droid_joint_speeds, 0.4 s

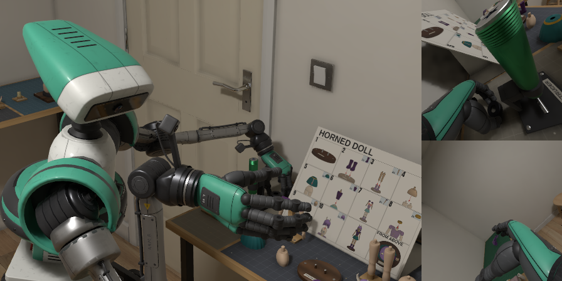R joints 48 35 31 135 22 -96 97, 453 -441 543, 97 24 -3, 24 -97 -5, 96, tips 15 -12 123, 21 106 124, 4 106 125, -13 107 122, -28 104 102. L joints 46 51 -16 51 84 -71 -67, 564 499 16, 0 0 -100, -76 65 0, 33, tips 15 -21 125, 23 -69 126, 6 -69 126, -10 -40 66, -21 -39 60. Torso joints 202. Base. Camera 319 -1278 1003, 2 91 -41, 100 -2 0

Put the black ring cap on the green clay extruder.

[0.00, 0.00, 0.00, 0.00, 0.00, 0.00, 0.00, 0.00, 0.000, 0.000, 0.000, 0.000, 0.000, 0.000, 0.000, 0.000, 0.000, 0.000, 0.000, 0.000, 0.000, 0.000, 0.000, -0.05, 0.09, 0.04, 0.20, 0.00, -0.02, 0.22, 0.84, 0.006, -0.047, -0.012, -0.001, 0.018, -0.005, 0.000, 0.020, -0.008, 0.000, 0.000, -0.007, 0.002, 0.000, -0.007, 0.000, 0.000, 0.000, 0.000]
